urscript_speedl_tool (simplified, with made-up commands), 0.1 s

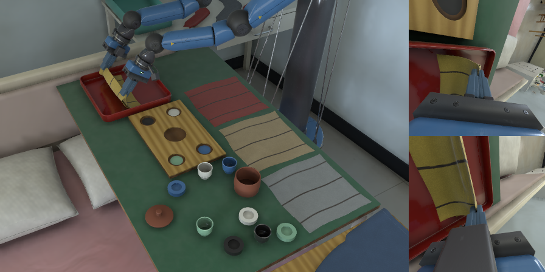R -389 1019 1534, -54 78 -31, -68 -62 -40, 4. L -285 1019 1360, -54 78 -31, -68 -62 -39, 3. Base. Camera 1097, 1 67 74, 100 -2 0

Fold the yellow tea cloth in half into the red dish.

right: speedl(in_tool([0.001, 0.091, -0.039, -0.06, -0.01, -0.01]), a=5)
right: rq_move(238)
left: speedl(in_tool([0.002, 0.095, -0.039, -0.06, -0.02, -0.02]), a=5)
left: rq_move(243)
set_base([0.000, 0.000, 0.00])
